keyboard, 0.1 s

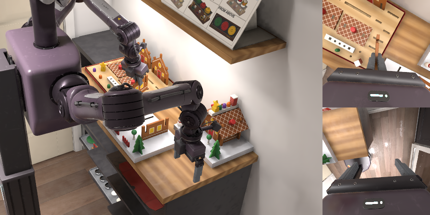R 140 977 1014, 0 100 0, 48 0 -88, 110. L -37 1044 1598, 19 94 28, 82 1 -58, 7. Base. Camera 1169, 3 59 80, 100 -6 0

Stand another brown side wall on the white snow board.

L> d2 f1 s19 e4 x7
